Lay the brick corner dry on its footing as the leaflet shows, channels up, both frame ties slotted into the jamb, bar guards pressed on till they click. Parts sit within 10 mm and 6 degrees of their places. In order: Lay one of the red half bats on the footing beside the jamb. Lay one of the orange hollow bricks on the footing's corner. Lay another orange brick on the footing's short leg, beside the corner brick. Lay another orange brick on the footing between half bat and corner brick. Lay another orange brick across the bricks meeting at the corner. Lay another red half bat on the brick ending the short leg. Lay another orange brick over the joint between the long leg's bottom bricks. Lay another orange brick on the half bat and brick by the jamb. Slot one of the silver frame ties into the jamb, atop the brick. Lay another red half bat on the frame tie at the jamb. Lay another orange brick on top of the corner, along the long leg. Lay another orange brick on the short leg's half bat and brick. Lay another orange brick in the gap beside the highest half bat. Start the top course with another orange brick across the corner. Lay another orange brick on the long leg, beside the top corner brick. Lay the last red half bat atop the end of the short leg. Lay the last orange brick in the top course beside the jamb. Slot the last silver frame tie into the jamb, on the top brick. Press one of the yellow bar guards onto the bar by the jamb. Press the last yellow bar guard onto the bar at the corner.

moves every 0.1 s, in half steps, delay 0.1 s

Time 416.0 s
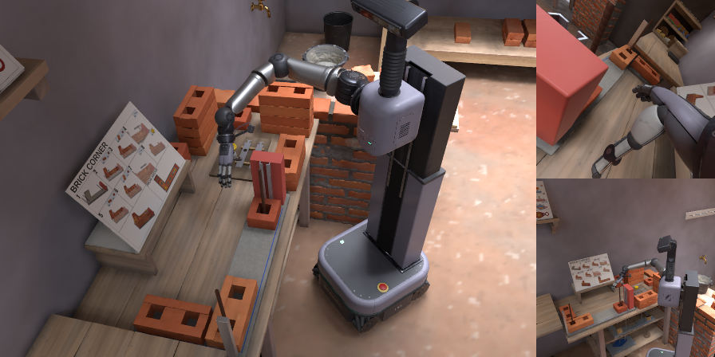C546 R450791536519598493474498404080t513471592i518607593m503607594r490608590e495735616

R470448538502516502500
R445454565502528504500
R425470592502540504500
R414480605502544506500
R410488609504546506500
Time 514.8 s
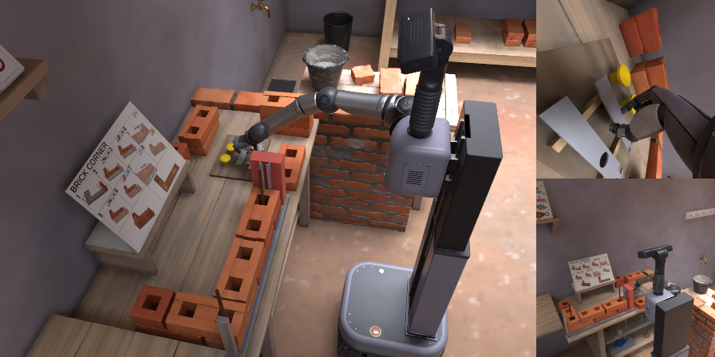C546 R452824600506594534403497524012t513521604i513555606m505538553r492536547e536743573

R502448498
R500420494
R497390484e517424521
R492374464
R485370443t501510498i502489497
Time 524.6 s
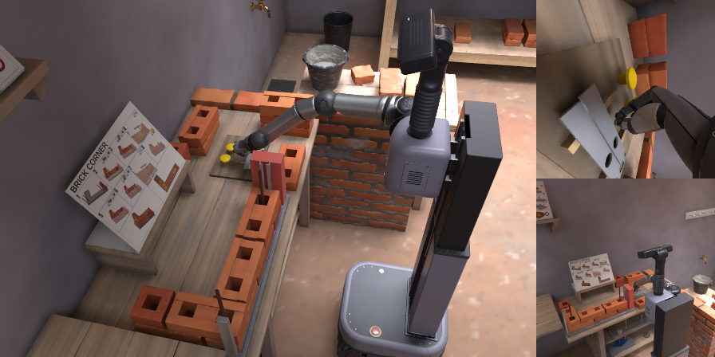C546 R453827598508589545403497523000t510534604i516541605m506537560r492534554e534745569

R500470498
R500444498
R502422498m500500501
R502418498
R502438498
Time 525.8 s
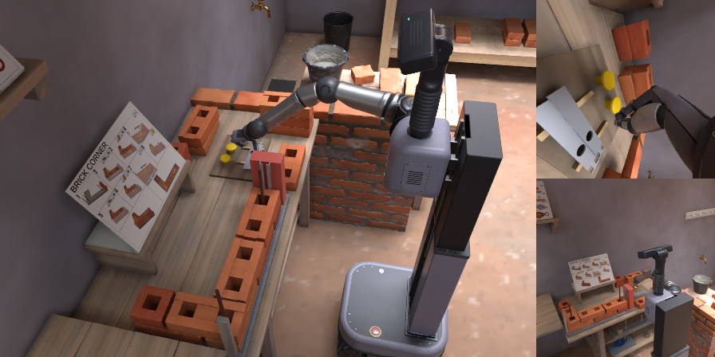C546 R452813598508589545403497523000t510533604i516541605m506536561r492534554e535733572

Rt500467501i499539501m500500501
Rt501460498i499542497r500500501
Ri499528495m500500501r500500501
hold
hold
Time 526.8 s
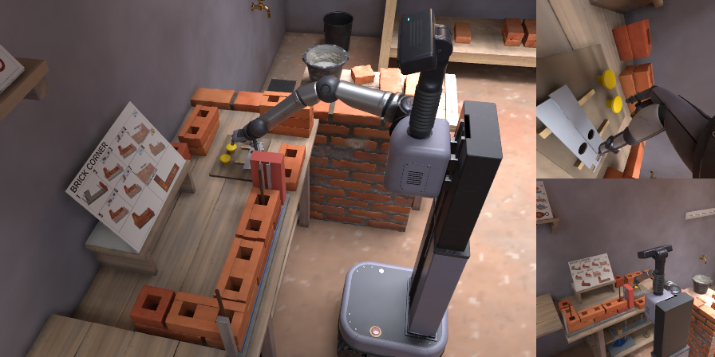C546 R454814598509591540403500523048t512496604i512578605m506536562r492534555e537732575

R571512518458504494500t501511488i501491490
R575514520454504493500t501511491i501491494
R577512520454504493500t500505499i500496499
R573512518456502492500t500498500i500500499
R563510515462502494500t500503499i500496499
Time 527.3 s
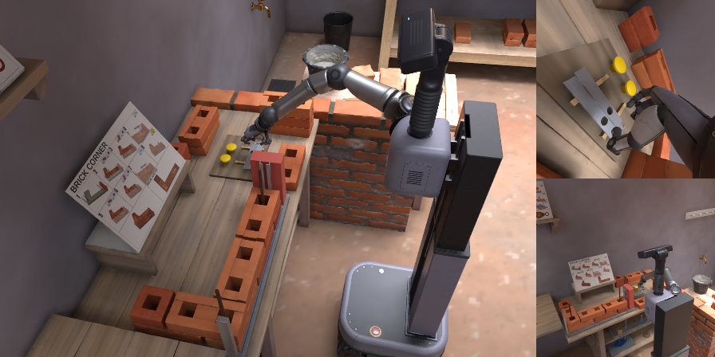C546 R469817601514598512404511524026t513512592i513566593m506536562r492534555e550731590

R549508511470502496500t501512496i502488496m500500498r500500498
Rt500502499i500499500m500500501r500499500
R514500501t500499500m500500501r500500501
R506500498r500500501
Rt500499500
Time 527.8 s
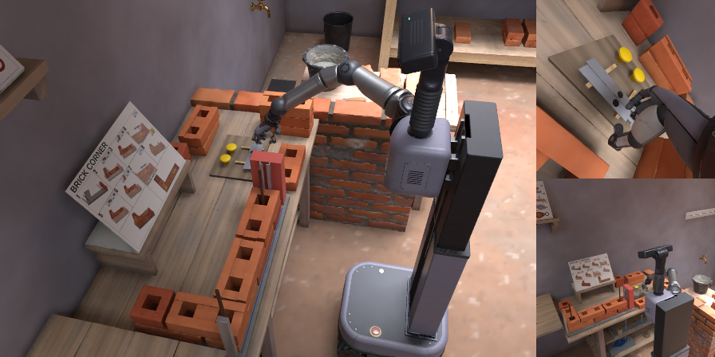C546 R476818603517599496404517523022t513515591i513563592m505536562r492534555e556733595

hold
hold
hold
B501501500
B508506501
B520514501
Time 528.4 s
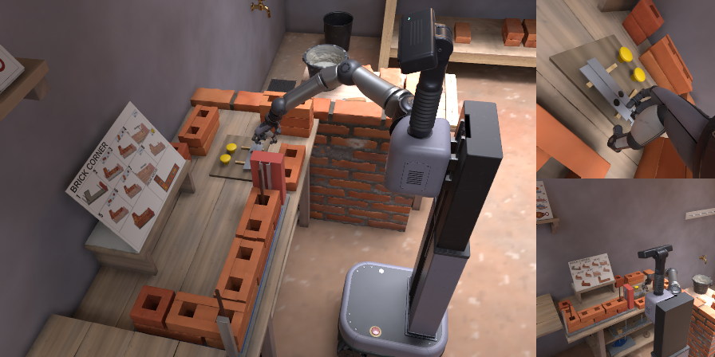C546 R476818602516599496404517523023t513515591i513564592m505536563r492534555e554733595

B531521502
B533522502
B526518502
hold
hold
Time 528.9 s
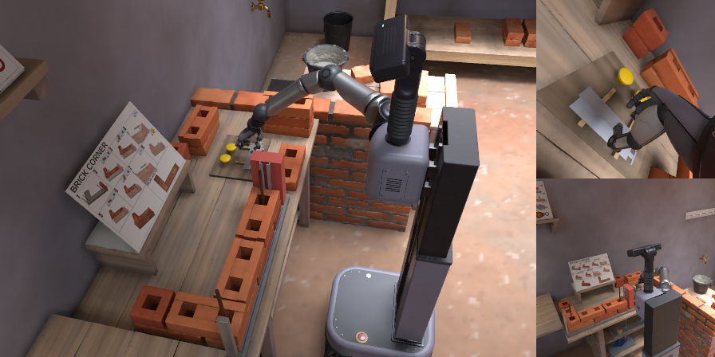C546 R458819596517598496404518522023t513515591i513564592m505536563r492534555e539733589

hold
hold
hold
hold
hold
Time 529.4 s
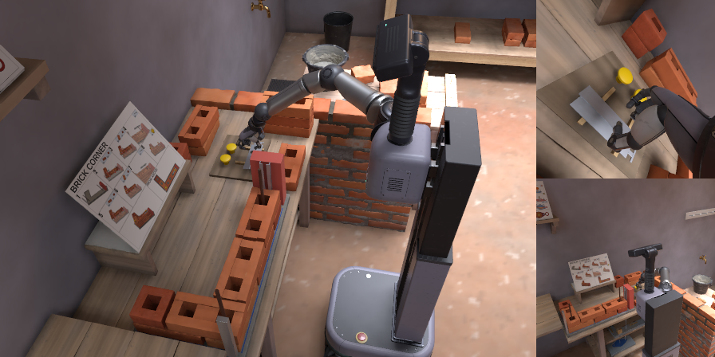C546 R460819596517599496404517522023t513515591i513564592m505536563r492534555e540733589

hold
R502508500
R498518500
R498520500
hold
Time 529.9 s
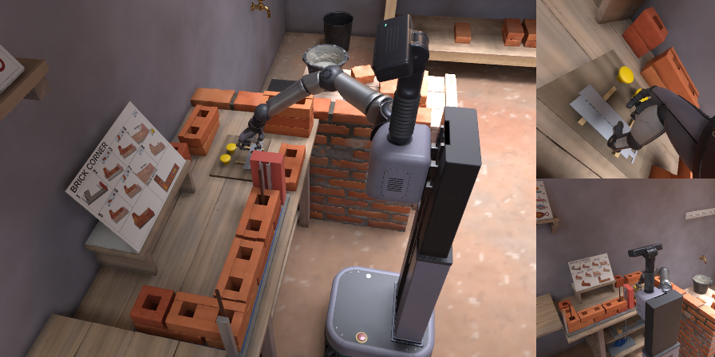C546 R460821596517599496404517522023t513515591i513564592m505536563r492534555e539735589

R502504498
hold
hold
hold
hold
R502512500500500504500
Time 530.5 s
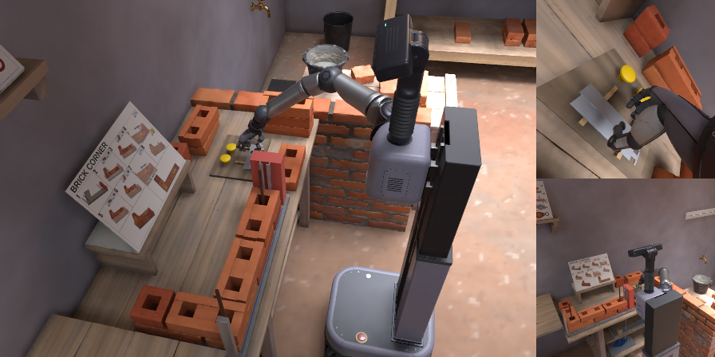C546 R460821596517599496404517522023t513515591i513564592m505536563r492534555e539735589

R502526500502500508500
R502538500
R500538498502498506500
R502534498
R502528498
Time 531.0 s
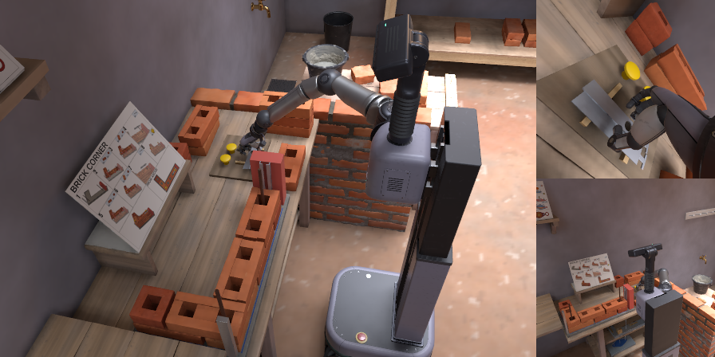C546 R460828597513599497403513522023t513515591i513564592m505536563r492534555e538738588

R502518498
hold
hold
hold
Rt501504500i501496500
Rt501505500i501495500
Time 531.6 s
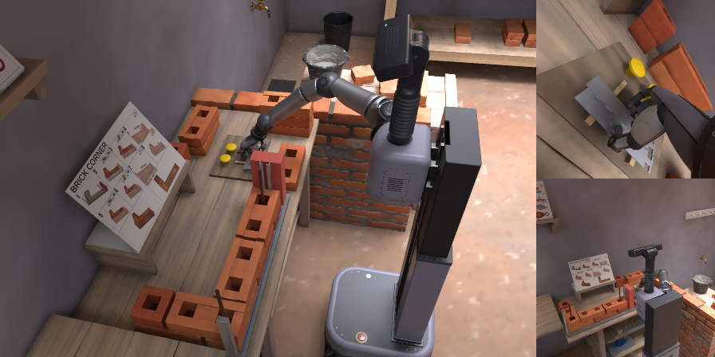C546 R460830597513599497403513522022t513515590i514563592m505536563r492534555e537740587

Ri501495500
Ri500495500
Ri499500500
Rt500502500
Rt501503500
Rt501504500
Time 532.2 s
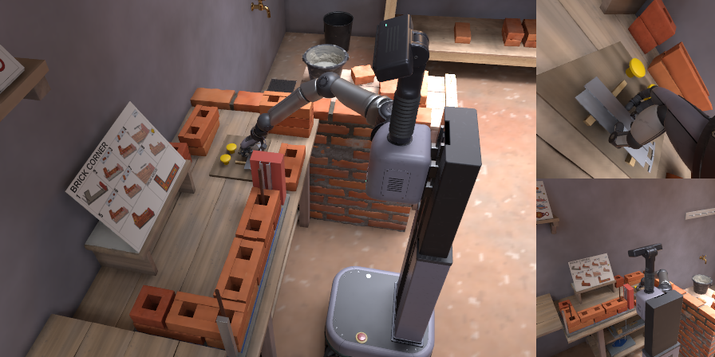C546 R460830597513599497403513522015t514520590i514560592m505536563r492534555e537740587

hold
Rt500503501
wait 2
Rt500502500
Rt500498500i500499499
Rt500500499i501496498m500500499r500500499
Rt500502499i501495498m500500497r500500497
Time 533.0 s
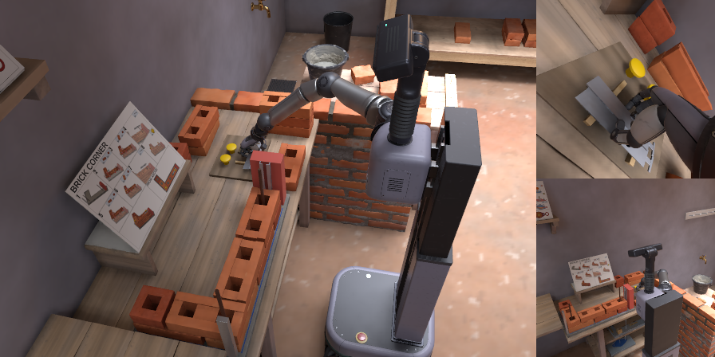C546 R460830597513599497403513522012t514523590i514560591m505536563r492534555e537740587

hold
Ri500497500m500500497r500500498
Rm500500497r500500498
Rr500500498
Rt501503499m500500497r500500498
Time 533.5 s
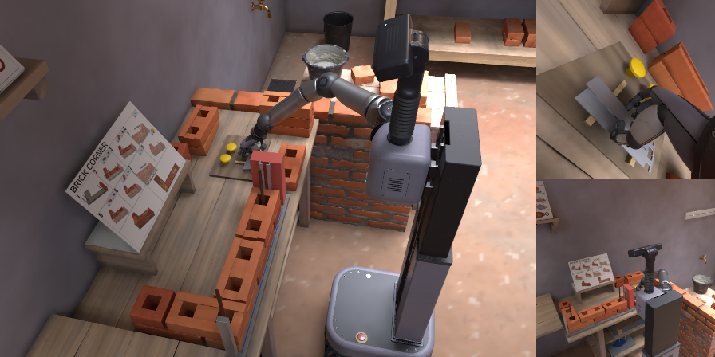C546 R460830597513599497403513522011t514523590i514558591m506537558r492534552e537740587

Ri501496499r500500498
hold
Rt500503500m500501498r500501498
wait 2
R498494500
R492490500
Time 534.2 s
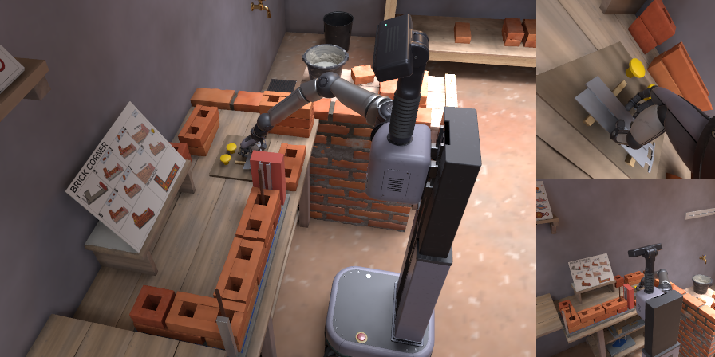C546 R460830597513599497403513522011t514523590i515557591m506538554r492535548e537740587

R482488503
R474490503
R468494506
R470496506
R476502503
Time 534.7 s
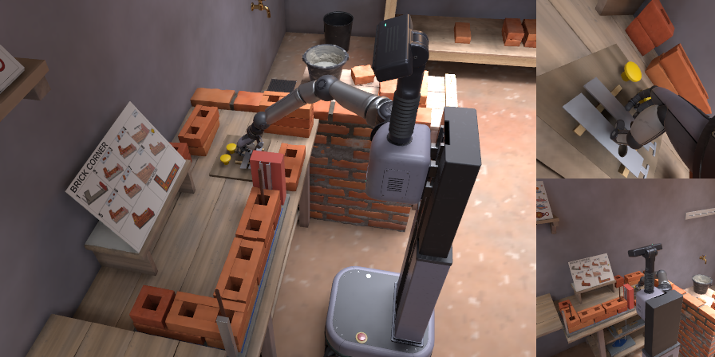C546 R455829598513599497403513522011t514523590i515557591m506538554r492535548e535743585

R484504501
hold
R498502498
hold
hold
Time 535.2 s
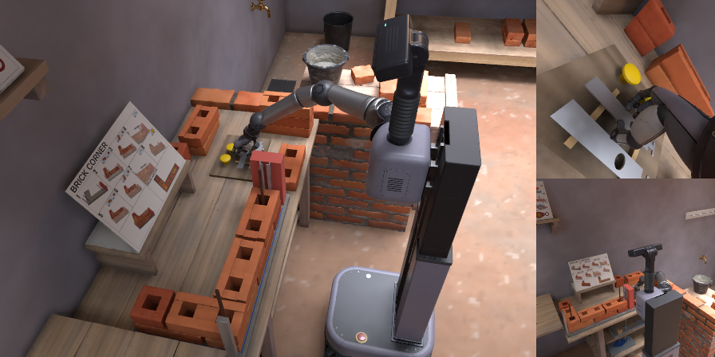C546 R453830598513599497403513522011t514523590i515557591m506538554r492535548e533745584

hold
hold
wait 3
R502500498t501502499i500499500
Rt500499500i500499500
Rt500498500i500501500
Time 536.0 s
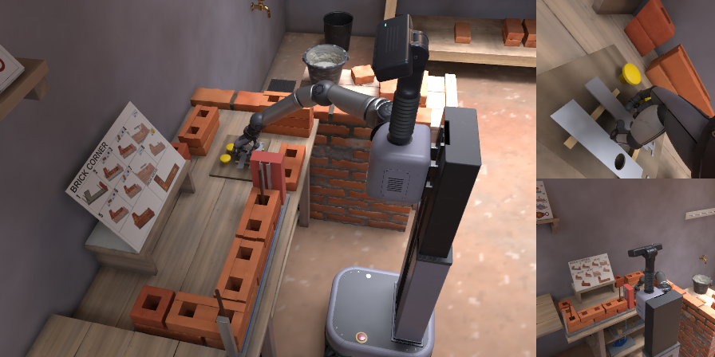C546 R453830598513599497403513522012t514523590i515557591m506538554r492535548e533745584

Rt499497500i500503500
Rt499496500i499505500
Rt499493501i499506500m500499502r500500502
Rt499494500m500499505r500499504
Rm500499506r500499505
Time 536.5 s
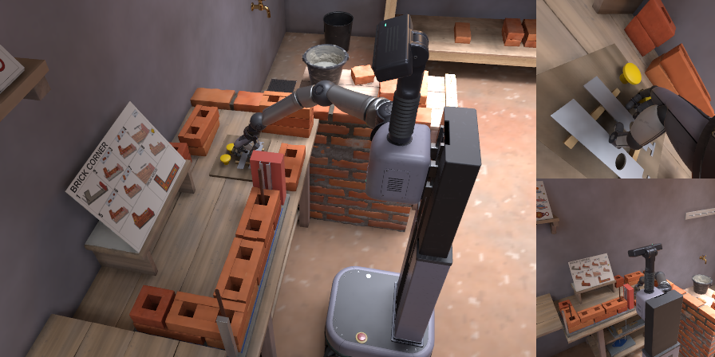C546 R453830598513599497403513522021t513516591i514563591m506537555r492535549e533745584

Rm500500505r500499504
Rm500500503r500500503
Rm500500502
hold
Rr500500501
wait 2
R502490500
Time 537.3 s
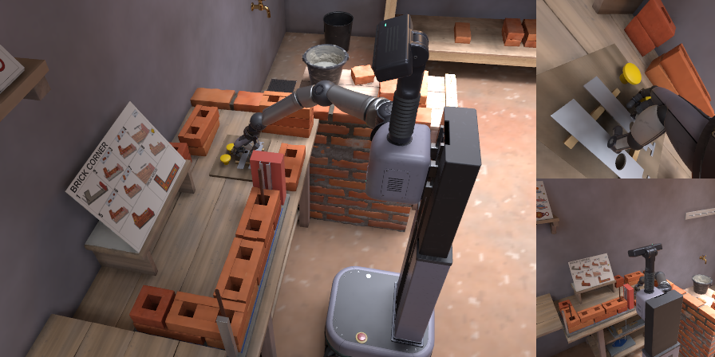C546 R453830598513599497403513522023t513514590i514564591m506536562r492534555e533745584

R502482500
R502476500
R502470498
R502456498
R500442496
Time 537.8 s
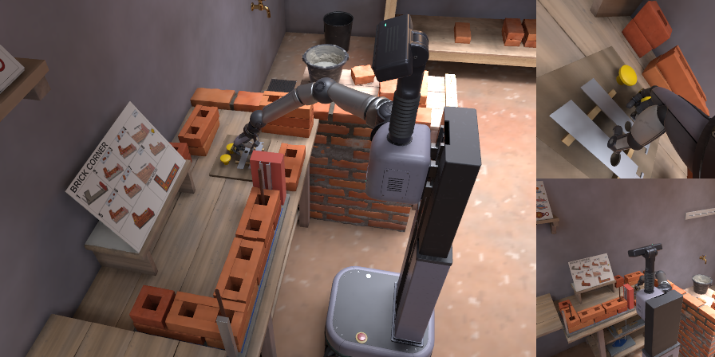C546 R453826598513599497403513522023t513514590i514564591m506536562r492534556e534742585

R500436498e517464515
R502440498
R502456498
hold
hold
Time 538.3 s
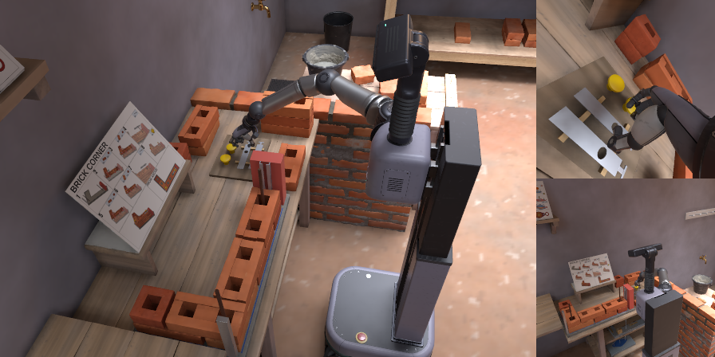C546 R453816598513599497403513522023t513514590i514564591m506536562r492534556e537736587

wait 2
Rt500500501i499501502
Rt501496507i499506508
Rt502488512i498515512
Rt502480511i500519510
Rt500482506i501514505
